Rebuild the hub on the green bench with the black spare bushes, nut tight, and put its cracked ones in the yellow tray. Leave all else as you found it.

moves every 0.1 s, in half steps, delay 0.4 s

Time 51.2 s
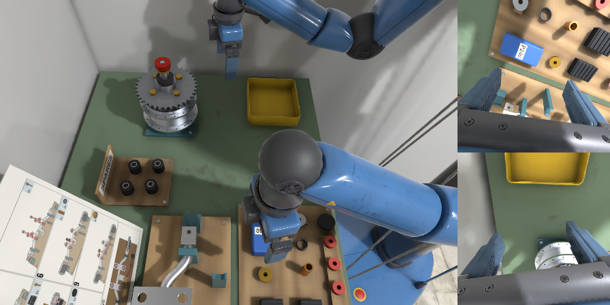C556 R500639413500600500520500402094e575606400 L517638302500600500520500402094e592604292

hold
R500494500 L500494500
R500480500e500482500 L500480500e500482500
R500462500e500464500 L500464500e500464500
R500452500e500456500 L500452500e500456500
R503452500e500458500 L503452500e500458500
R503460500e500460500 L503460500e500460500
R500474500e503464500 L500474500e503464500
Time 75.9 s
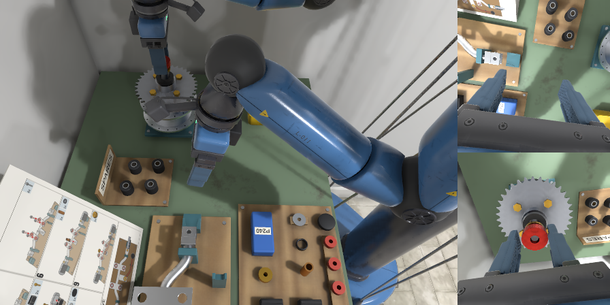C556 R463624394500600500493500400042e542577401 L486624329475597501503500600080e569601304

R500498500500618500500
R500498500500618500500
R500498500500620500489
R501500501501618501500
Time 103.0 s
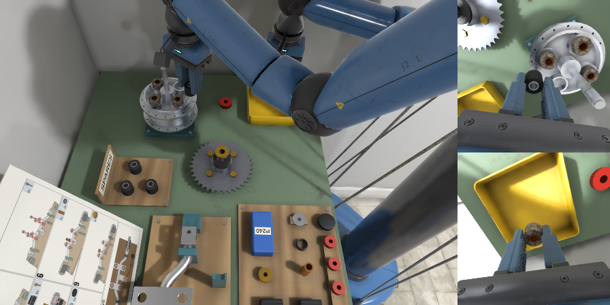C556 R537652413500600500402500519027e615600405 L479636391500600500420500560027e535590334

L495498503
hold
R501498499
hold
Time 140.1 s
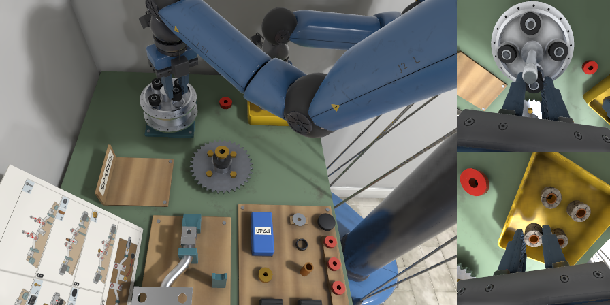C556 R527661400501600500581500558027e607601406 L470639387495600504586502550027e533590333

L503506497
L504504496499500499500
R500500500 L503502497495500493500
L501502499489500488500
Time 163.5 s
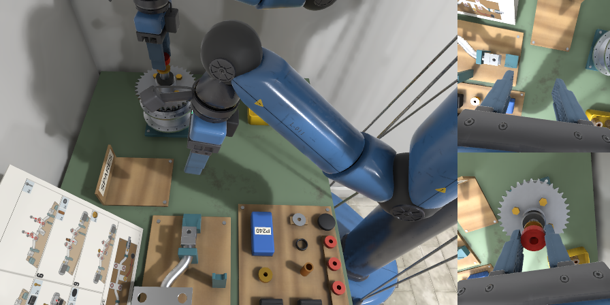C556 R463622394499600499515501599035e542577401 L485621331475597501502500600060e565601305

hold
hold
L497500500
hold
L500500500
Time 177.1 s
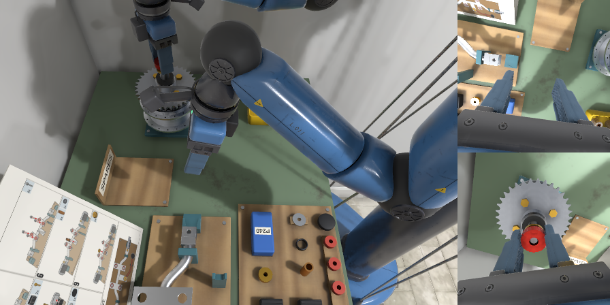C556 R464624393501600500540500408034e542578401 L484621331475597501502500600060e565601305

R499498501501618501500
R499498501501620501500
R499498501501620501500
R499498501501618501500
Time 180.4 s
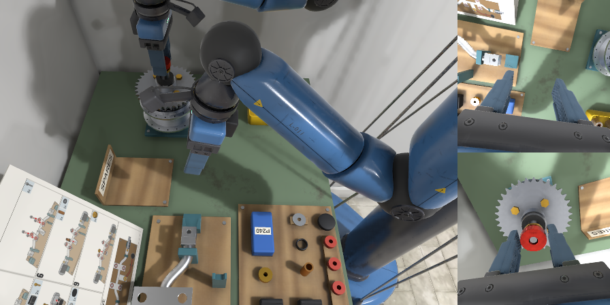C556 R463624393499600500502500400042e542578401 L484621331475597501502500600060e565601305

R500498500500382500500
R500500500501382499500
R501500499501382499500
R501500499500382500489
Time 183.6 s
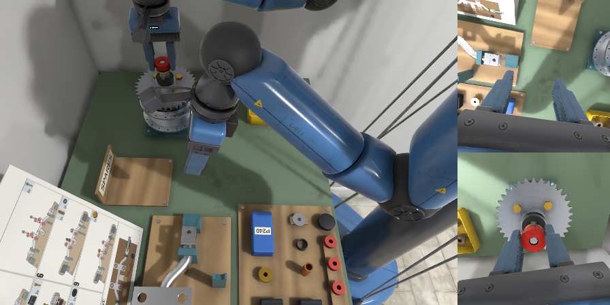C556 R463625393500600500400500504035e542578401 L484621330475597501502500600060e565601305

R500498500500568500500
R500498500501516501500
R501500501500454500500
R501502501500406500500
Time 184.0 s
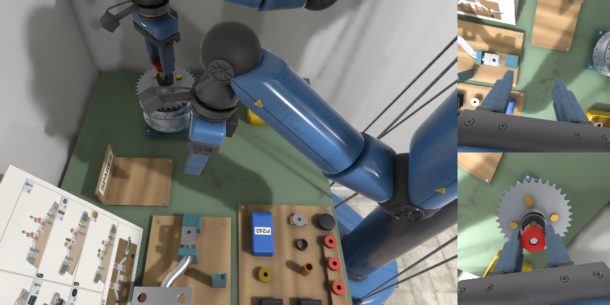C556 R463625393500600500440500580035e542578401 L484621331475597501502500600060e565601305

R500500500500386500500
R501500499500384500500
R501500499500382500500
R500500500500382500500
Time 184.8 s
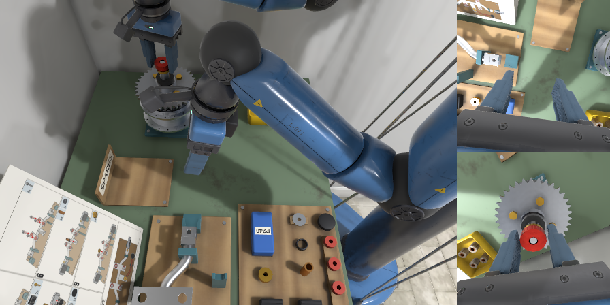C556 R463625393500600500402500520042e542578401 L484621331475597501502500600060e565601305

R501500499500382500500
R500500500500382500500
R500500500500382500500
R500498500500382500500
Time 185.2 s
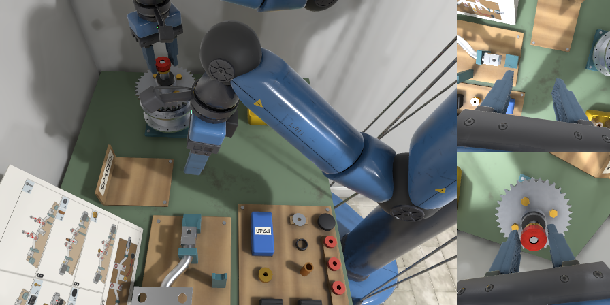C556 R463625394500600500423500437042e542578401 L484621331475597501502500600060e565601305

R500498500501384499500
R500500500501384499500
R501500499500382500500
R500500500500382500500
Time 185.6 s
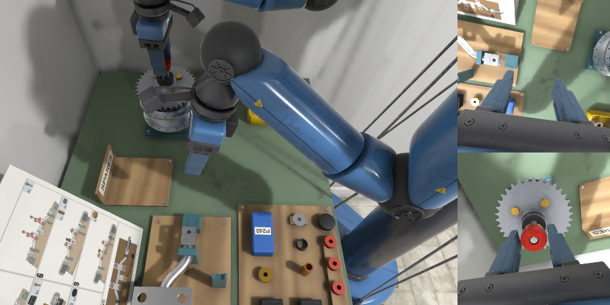C556 R463625393500600500501500400042e542578401 L484621331475597501502500600060e565601305

R500498500500382500500
R501498501500382500500
R501500501500384500500
R500500500500384500500
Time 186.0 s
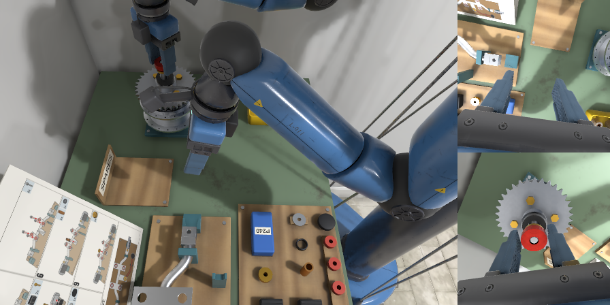C556 R463625393500600500579500438042e542578400 L484621331475597501502500600060e565601305

R500500500500382500500
R500500500500382500482
R501500499500382500500
R501498499500390500500
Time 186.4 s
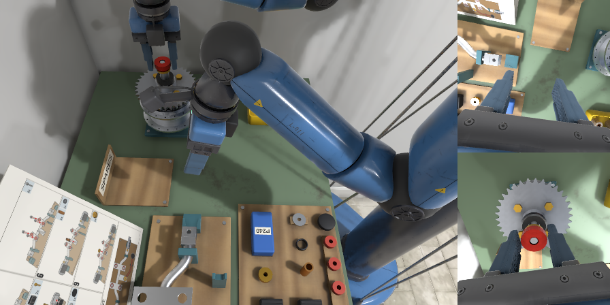C556 R463625394500600500598500522042e542578401 L484621331475597501502500600060e565601305

R500498500500432500500
R500500500500476500500
hold
hold
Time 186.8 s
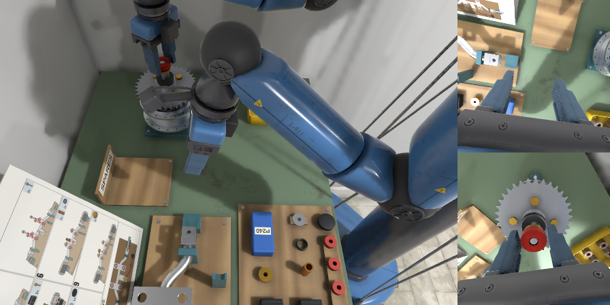C556 R463625393500600500544500590041e542578401 L484621331475597501502500600060e565601305

hold
hold
R500500500500546500500
R500500500500592500500
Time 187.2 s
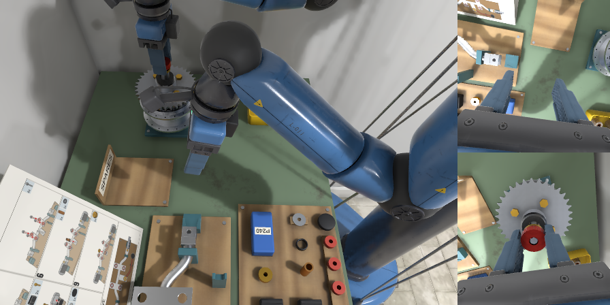C556 R463625393500600500515500599034e542578401 L484621331475597501502500600060e565601305

R500500500500608500500
R500500500500610500500
R500500500500610500500
R500500500500608500500
R500500500500608500500
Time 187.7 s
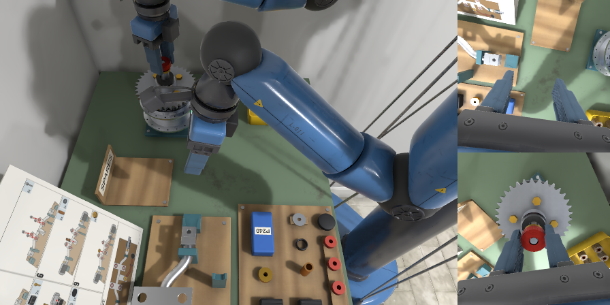C556 R463625393500600500556500583034e542578401 L484621331475597501502500600060e565601305

R500500500500610500500
R500500500500610500500
R500500500500610500500
R500500500500610500500
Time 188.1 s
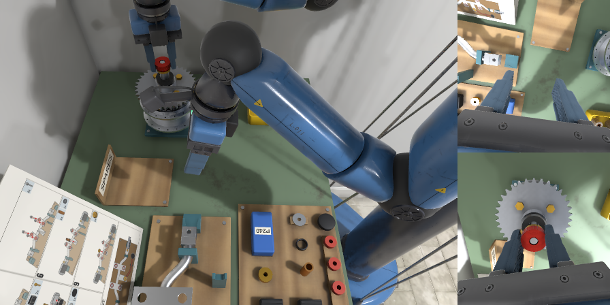C556 R463625394500600500599500515034e542578401 L484621331475597501502500600060e565601305

R500500500500608500500
R499500499500608500500
R499500499500610500500
R500500500500610500500
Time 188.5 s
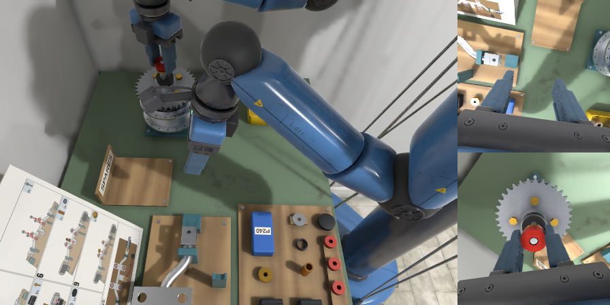C556 R463625393500600500578500437034e542578401 L484621331475597501502500600060e565601305

R499500501500604500500
R499500501500578500500
R499498501500552500500
R499498501500540500500
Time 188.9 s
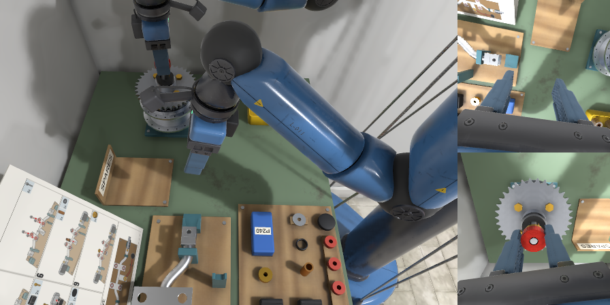C556 R464625393500600500506500400034e542578401 L484621331475597501502500600060e565601305

R499498501500536500500
R499498501500536500500
R499498501500540500500
R499498501501566501500
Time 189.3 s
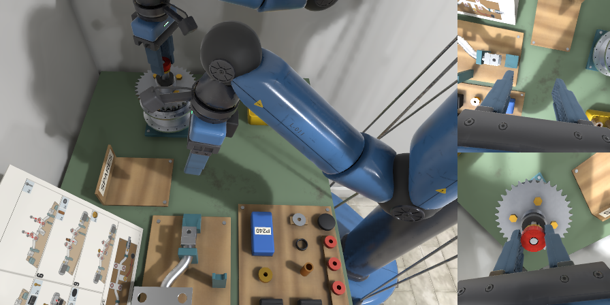C556 R464625393500600500454500411034e542578401 L484621330475597501502500600060e565601305

R499500501501594501500
R499500501500608500500
R499500501500608500500
R499500501500608500500
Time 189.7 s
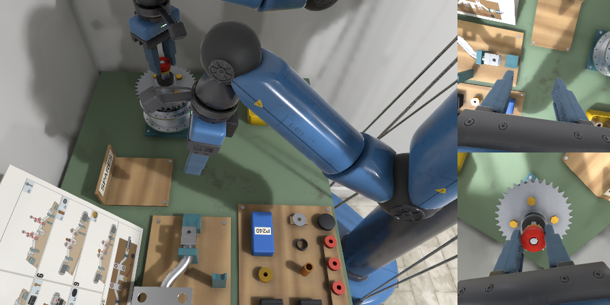C556 R463625393500600500429500430034e542578401 L484621330475597501502500600060e565601305

R499500501500610500500
R499500501500612500500
R500500500500462500500
hold
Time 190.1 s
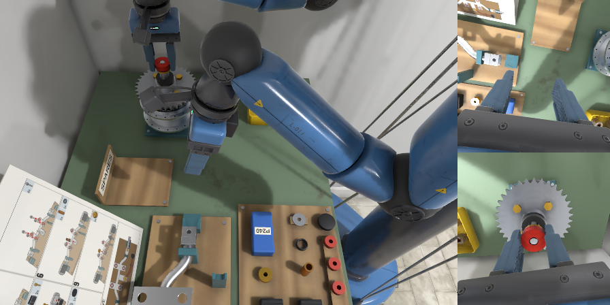C556 R463625393500600500400500501034e542578401 L484621330475597501502500600060e565601305

hold
hold
hold
R500500500500500500514
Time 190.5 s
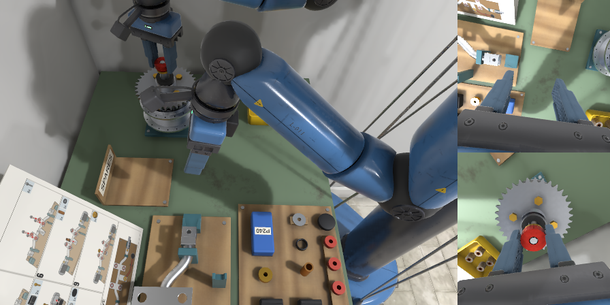C556 R463625393500600500404500529036e542578401 L484621331475597501502500600060e565601305

hold
hold
hold
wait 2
R500492500
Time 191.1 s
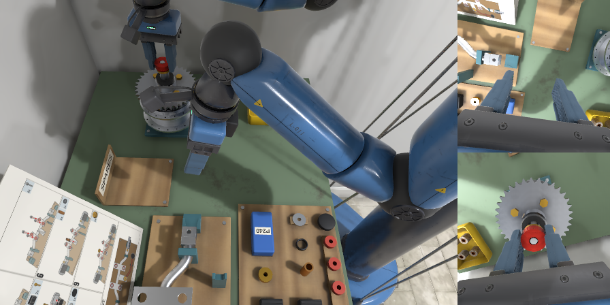C556 R463625393500600500401500515034e542578401 L484621331475597501502500600060e565601305

R500474500500500503500
R507462501499500507500
R526460501499500510500
R548468503499500513500
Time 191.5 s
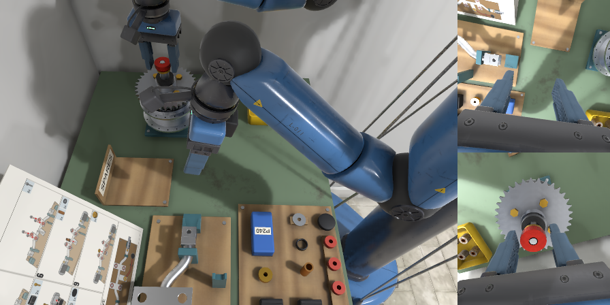C556 R463625393500600500401500515048e542578401 L484621331475597501502500600060e565601305

R577484507498500517500
R595496510497500521500
R603500511497500521500
R591500509498500517500
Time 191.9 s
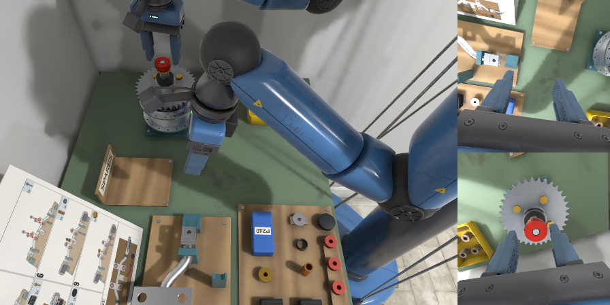C556 R465618394496600499401496515048e545580401 L484621331475597501502500600060e565601305

R564500506499500510500
R537502504
R514502502500500500500
hold
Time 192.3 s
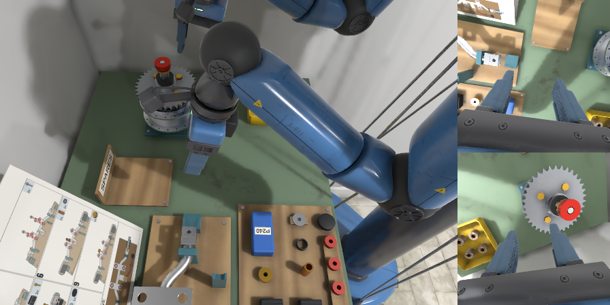C556 R484616395480598498403481515048e567594403 L484621331475597501502500600060e565601305

R499500499
hold
hold
hold
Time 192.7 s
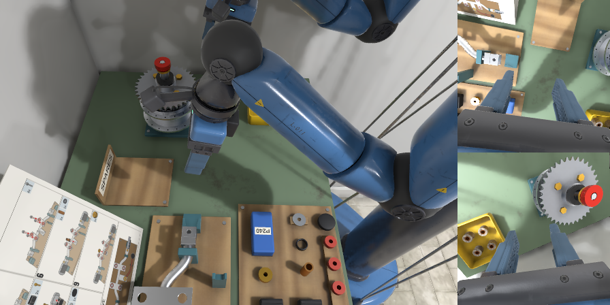C556 R494616396475597497404476515048e578598404 L484621331475597501502500600060e565601305

hold
R500500500
hold
hold
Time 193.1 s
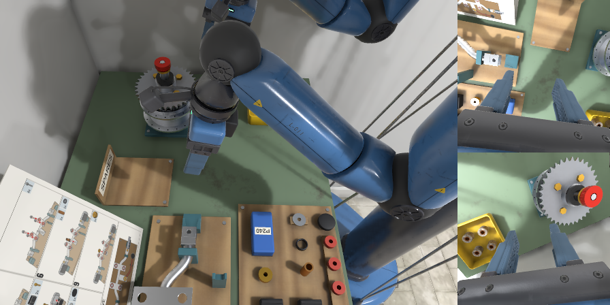C556 R494616396476597497404476515048e578598404 L484621331475597501502500600060e565601305

hold
hold
hold
hold
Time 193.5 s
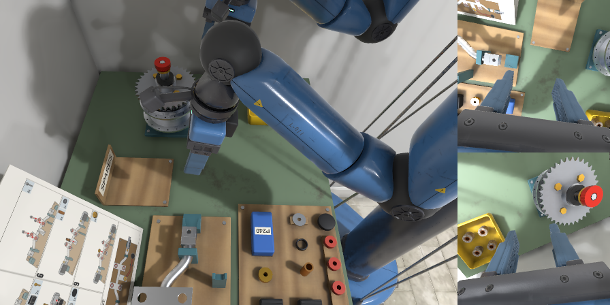C556 R494616396476597497404476515048e578598404 L484621331475597501502500600060e565601305

hold
hold
hold
hold
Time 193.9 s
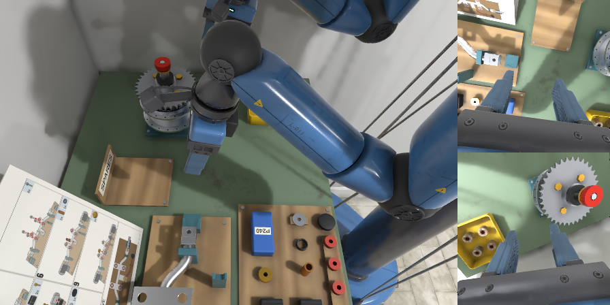C556 R494616396476597497404476515048e578598404 L484621331475597501502500600060e565601305

hold
hold
hold
hold
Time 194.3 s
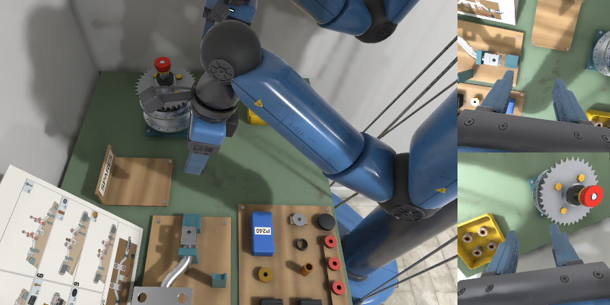C556 R494616396476597497404476515048e578598404 L484621331475597501502500600060e565601305

done
